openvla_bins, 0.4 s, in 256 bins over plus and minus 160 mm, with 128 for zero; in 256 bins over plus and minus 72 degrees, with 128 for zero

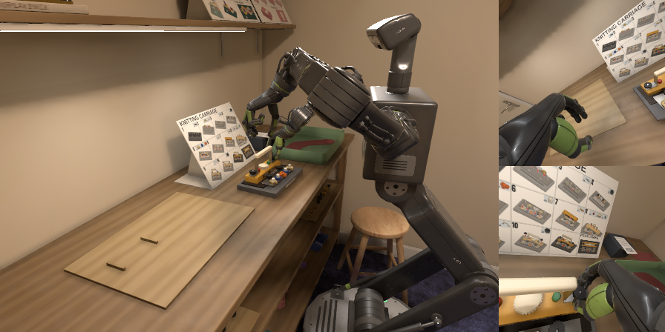R 104 -44 1452, -18 95 25, -51 -31 80, 20, tips 14 30 124, 23 64 125, 7 66 125, -9 41 57, -21 40 52. L 38 -99 980, 2 93 37, 95 9 -29, 31, tips 15 -23 124, 24 -69 125, 6 -70 125, -10 -40 66, -21 -39 60. Base. Camera 574, -1 -93 -37

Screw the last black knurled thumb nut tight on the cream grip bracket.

128 128 128 129 155 139 16 128 122 130 129 131 128 128 131 129 127 130 128 128 129 127 128 128 127 128 128 128 84 128 128 128 128 128 128 128 128 128 128 128 128 128 128 128 128 128 128
